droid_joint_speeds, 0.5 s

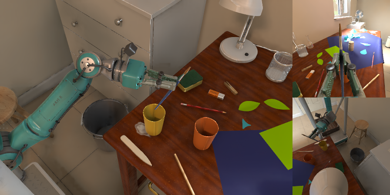R joints 17 -2 130 -55 -59 -140, 761 -311 1006, 47 -88 -7, -88 -47 0, 8. Camera 352 -590 1534, 47 43 -77, 68 -74 0

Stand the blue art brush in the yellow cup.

[-0.03, -0.12, -0.11, -0.15, 0.10, 0.24, 0.93]
